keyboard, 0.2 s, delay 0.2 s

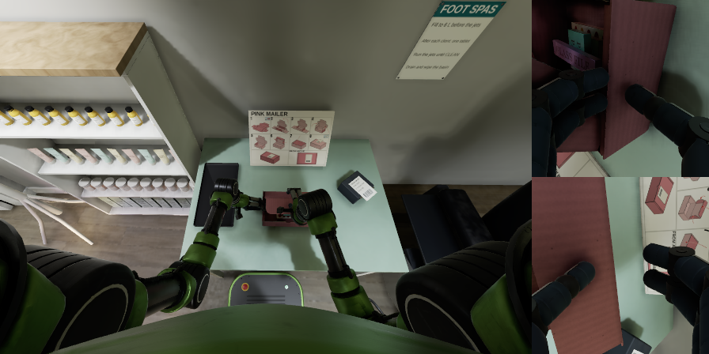R 101 755 335, -16 70 70, 2 -70 71, 38, tips 0 -29 146, 12 26 147, -12 26 147. L -28 903 357, 75 66 -1, -66 75 2, 13, tips 0 13 144, 12 -17 147, -12 -17 147. Base. Head 0 60. Camera 976, 0 87 50, 100 0 0

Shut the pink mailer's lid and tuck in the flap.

R> f18 s1 k3 x1 L> x13
